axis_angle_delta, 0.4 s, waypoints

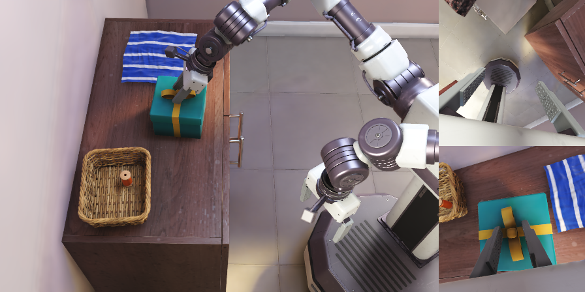R 521 -560 908, 43 -25 -87, -51 -86 -1, 38. L 444 -44 985, 0 0 -100, 0 -100 0, 104. Camera 883 216 1975, -30 -45 -84, -84 54 1

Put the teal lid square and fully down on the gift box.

right position: -0.1 0.0 1.3; gripper: 7.8
left position: 0.0 0.0 0.0; rotation: -0.71 -0.71 0.02 0.1
